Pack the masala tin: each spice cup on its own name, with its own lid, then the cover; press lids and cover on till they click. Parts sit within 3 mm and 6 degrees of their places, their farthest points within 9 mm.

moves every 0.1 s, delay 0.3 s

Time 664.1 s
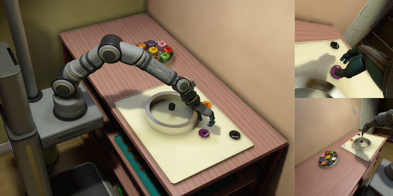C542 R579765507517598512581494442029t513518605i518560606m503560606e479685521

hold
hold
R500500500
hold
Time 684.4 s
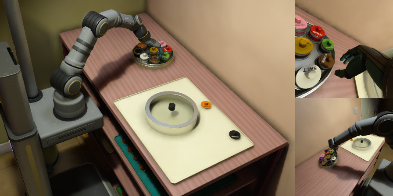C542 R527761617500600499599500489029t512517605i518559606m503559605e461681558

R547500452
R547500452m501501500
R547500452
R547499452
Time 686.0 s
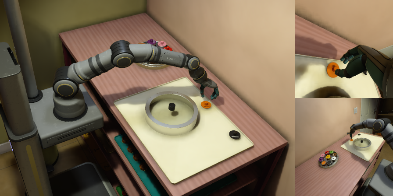C542 R588767551500600499599500489029t513519605i517560606m504560605e489698531

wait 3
R499500501
hold
R499500501
hold
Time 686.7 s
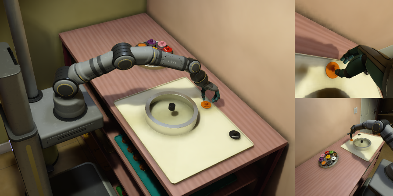C542 R589769550500600499599500489029t513519605i517560606m504560605e490700531

hold
hold
R499508500
R498516500t500504500i500496500m500497500
R498518500t500506500i500494500m500495500
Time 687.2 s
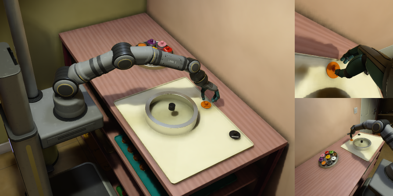C542 R588769550500600499599500489029t513519605i517560606m504560605e489700531

R499514500t500506500i500494500
Rt500505500i500494500m500495500
Rt500505500i500494500m500495500
Rt500505500i500494500m500495500
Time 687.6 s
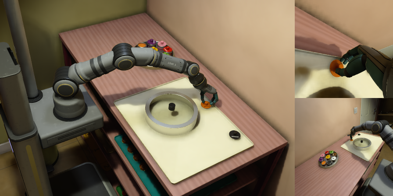C542 R588774550500600499599500489021t513523605i517556606m504557605e490701532

R500501499t500500499i500493500m500495500
Ri500498499m500495500
Rt500504499i500496499m499500500
Rt501510498i500495498m500500499
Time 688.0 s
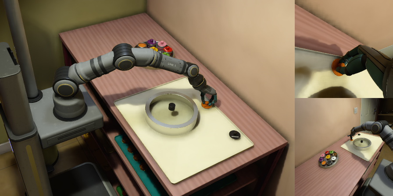C542 R588775550500600499599500489011t513526605i518550606m504551605e490701532

R499499500t501514497i500493498m500499499
R500492500t501514496i499491497m500497498
R499483501500499501500e498494494
R495469506t501511497m500496498e493486494
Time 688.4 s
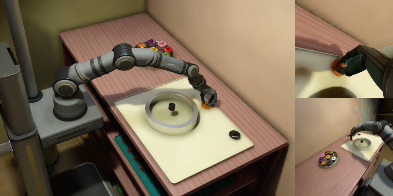C542 R588775550500600499599500489010t513527605i518548606m504550605e490701532

R489461514500498500500t501510497i500492497
R480462526500497500500t501508498i500494498m500497499
R472468537500496500500
R466478545500495500500
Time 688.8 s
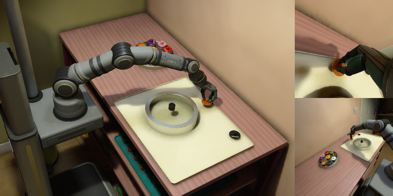C542 R587769551500600499599500489008t512528604i518548606m503550605e489699531

R463486548500495500500m501497499
R461493550500495500500
R461497550500496501500
R461499550500496501500
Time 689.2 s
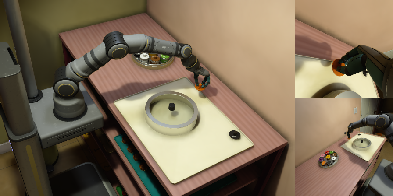C542 R577758565500600499600500495008t512528605i518547606m503550605e482689534

R461499550500495501500
R461499550500495500500
R461500550500495500500
R462500550500495500500e490499516
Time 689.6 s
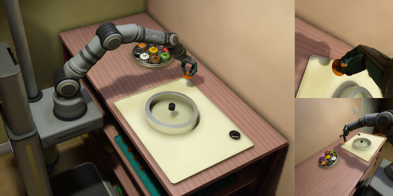C542 R564757584500600499600500500009t512528605i518547606m504550605e475684541

R462500550501495501500
R462500549501496501500
R461499550500496500500
R461500550500495500500t502509498
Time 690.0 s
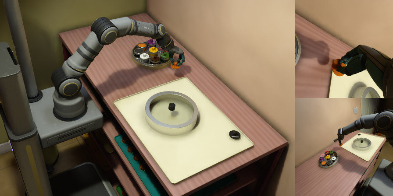C542 R550757603500600499600500506009t512528605i518547606m504550605e470682548

R462500550500495500500
R462500549500495500500
R461500549500495500500
R461500550500495500500
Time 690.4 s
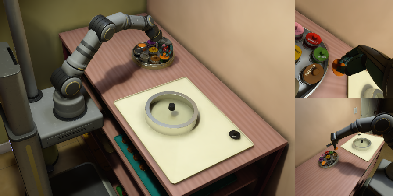C542 R537757622500600499599500512009t512528605i518547606m504550605e467684555

R462501549501496500500
R463503548501496500500
R465505545501496500500t502510497i499493497
R471506538500496500500t502511496i499492497m500496498
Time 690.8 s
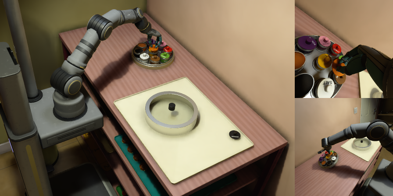C542 R523757640500600499598500518008t513528605i518547606m504550605e464688564

R478507528500497500500t502512496
R487504516
Rt502508498i499494498m500497499
hold
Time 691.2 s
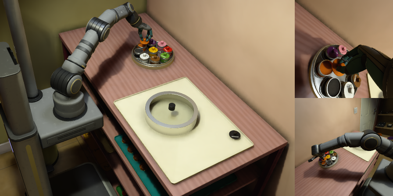C542 R512759657500600499597500523008t513528605i518547606m504550605e460697574

hold
hold
hold
hold
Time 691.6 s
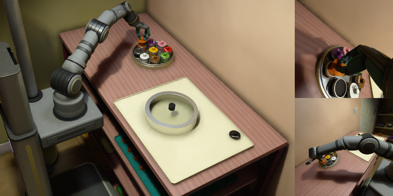C542 R510760659500600499597500523008t513528605i518548606m503550605e459701577

R502499499
hold
hold
Rt500509498
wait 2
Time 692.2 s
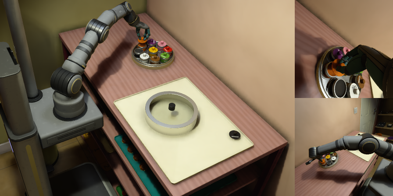C542 R510760660500600499597500523008t514528605i518548606m503550605e459701577

R500507499
R500514500
R500517500
R500514500
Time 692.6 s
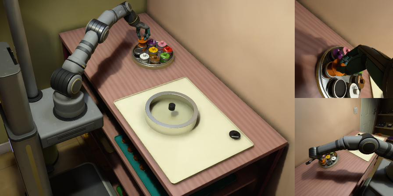C542 R510760660500600499597500523008t513528605i518548606m503550605e459701577

R500512499
R501512499
R501513499
R501514499
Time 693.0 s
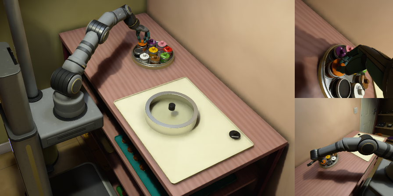C542 R510765660500600499597500523008t513528605i518548606m503550605e459703578

R501515499t500510496i499493497
Rt501512496i500492497
R501509499e504503499
R501503499
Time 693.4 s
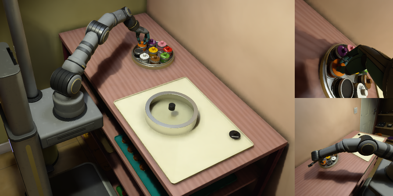C542 R510767660501600500597499523008t513528605i518547606m503550605e460703579

R501498499
R501495499
R501494499
hold
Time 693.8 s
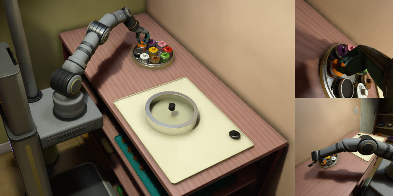C542 R510767660500600500597500523008t513528604i518547605m503550605e460704578

hold
hold
hold
R500501499
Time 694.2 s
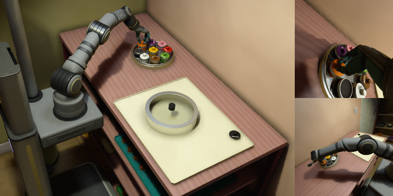C542 R510766660500600499597500523008t513528604i519547605m503551605e460703578

R500503499t501509498i499494498
R500504499t500503499i500498499m500499499
R501503499t500499500i500501500m500501500
Rt500499500i500501500m500501500
R501499499t500498500i500502500m500502500
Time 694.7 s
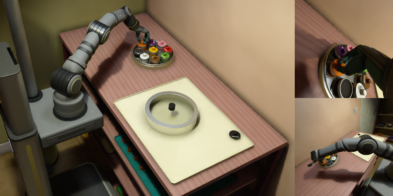C542 R510766660500600499597500523008t513528605i519547606m503551605e460703578

R501489498t500498500i500503500m500503500
R504479495500501500500t500494500i500508500m500506500
R514479480502504500500t500492500i499511500m500508500
R525486464504508500500t500494500i499508500m500505500
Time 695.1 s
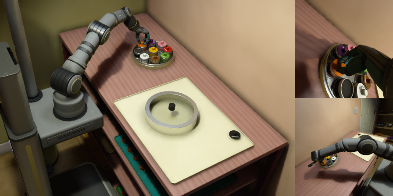C542 R510767660500600499597500523012t512526605i519549606m503552605e460703578

R534494452506510500500
R537498447506511500500
R538499446506512499500
R538500445506512499500
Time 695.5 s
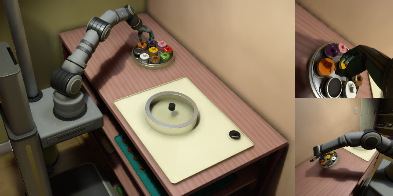C542 R515761652501600502598499517028t512519605i518559606m503560605e461697573

R538499446506512499500
R538500446506512499500
R537500446506512498500
R537500446506512498500e505490479
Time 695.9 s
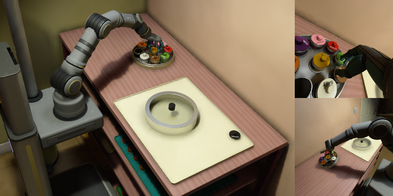C542 R528761632503599510600497503028t512519605i518560606m503560605e463686563

R537499446505512498500
R538499446505512498500
R538500447505512497500
R538500447505512497500
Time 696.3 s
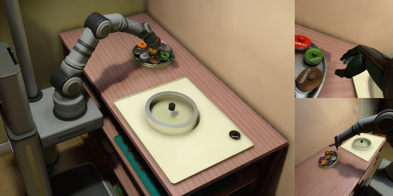C542 R541761612507598517599495487028t512519605i518560606m503560605e463681555

R537500447505511497500
R537500446505511497500
R537500446505512496500
R537500446505512496500
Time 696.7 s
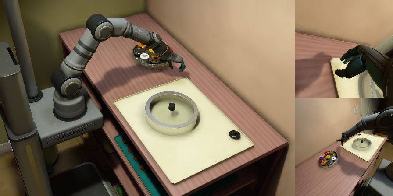C542 R554761593514597522596493473028t512519605i518560606m503560605e465679549

R537500447505512496500
R538500447505511496500
R537500447504511495500e518510488
R537500447504511495500
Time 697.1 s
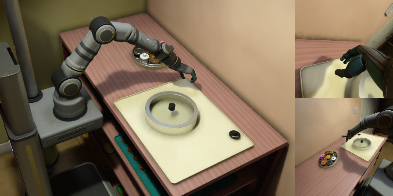C542 R567761573521594525591491459028t512519605i518560606m503560605e469680545

R537500447504511495500
R537500447504512495500
R537500447504512495500
R537500448504511495500
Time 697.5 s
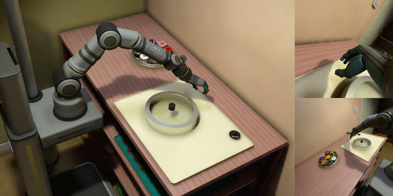C542 R580761554530591527583488446028t512519605i518560606m503560605e475683541

R537500447504511494500
R537500447503511494500
R537499448503511494500
R537500448503511494500
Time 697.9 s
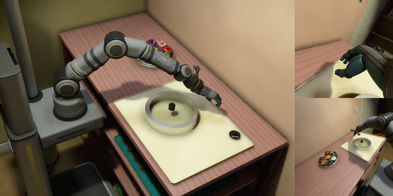C542 R593761534539588526574487434028t512519605i518560606m503560605e482689535

R535505450502511494500
R532512455502510495500
R523520468501508496500
R514524480501506496500
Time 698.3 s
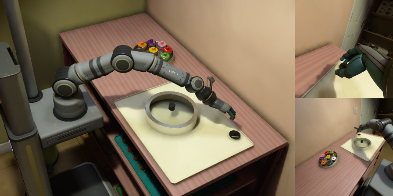C542 R606761515549584523563484424028t512519605i518560606m503560605e490700527

R506518492
hold
hold
hold
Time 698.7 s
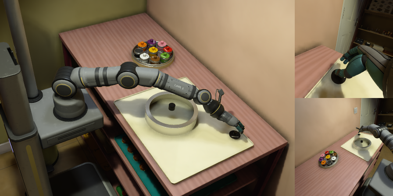C542 R613768503555581520555483418028t512519605i518560606m503560605e496715521

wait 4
R499500500
hold
hold
hold
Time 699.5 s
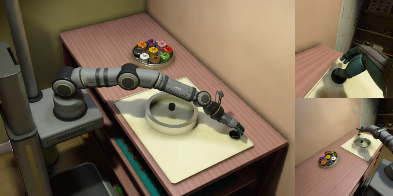C542 R614769503556581519554482418028t512518605i518560606m503560605e496718522

R499508500
R498515500t500505500i500496500m500497500
R498518500t500507500i500494500m500495500
R499514500t500507500i500494500m500495500
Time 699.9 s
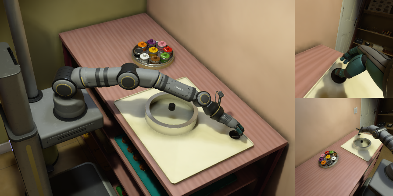C542 R614769503556581519554482418028t512519605i518560606m503560605e496717522

Rt500505500i500494500m500495500
Rt500505500i500494500m500495500
Rt500505500i500494500m500495500
Rt500500499i500496500m500495500
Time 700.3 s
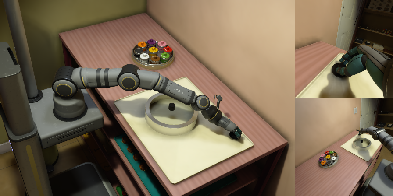C542 R613775503556581519554482418017t513525605i518554606m503555605e496719523

R500502500t500500499i500499499m500494500
Rm500494500
Rm500494499
R500501501i500499500m500497499
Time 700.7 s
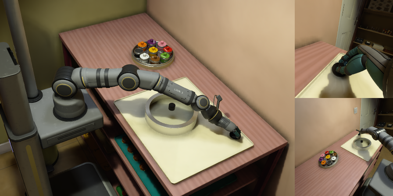C542 R613775503556581519554482418012t513526605i518550606m503551606e497720523

R500494501t500506499i499496499m500497498
R499483502t501510497i499494498m500496498
R498466503t501511497i499494498
R494456507t500509498i500495499e492466497
R484459520t500508498e486455509
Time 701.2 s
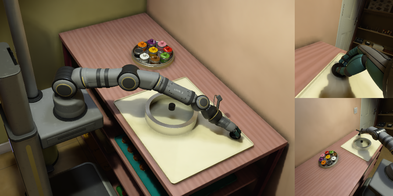C542 R613774503556581519554482418011t513525605i518549605m503548606e496719523

R473468534i500495498e479450525
R464481544e474453540
R460490547500500501500t500509497e472462545
R459496548t500510497i499494498m501496498e470470546
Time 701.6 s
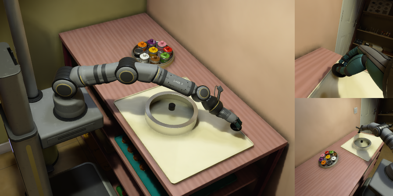C542 R611761506556581519554482418009t513526605i518549606m503548606e494708523

R459499548t500511497e469477544
R459500549e468482541
R459501549i500493498e467485536
R459500549m500495498
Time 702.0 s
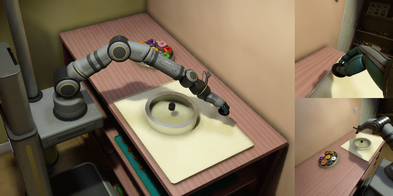C542 R598756523556581519555482418009t513526604i518548605m503548606e484693539

R459500549
R459500549
R459501549
R460500549
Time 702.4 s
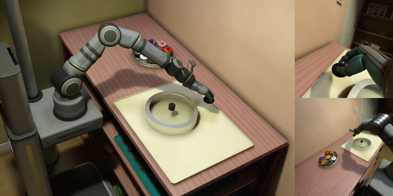C542 R584756541555581520555482418009t513526604i518548605m503548606e473687553

R460500549
R460500549e477492506
R460500549t500509497i499495498m500496498
R460500549
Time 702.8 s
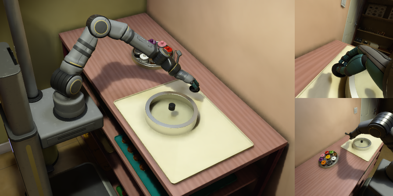C542 R570756559556581519554482418009t513526604i518548605m503548606e462684561

R460500549t500508498i499496498m501497499
R460500549m501497499
R460500548
R460500548
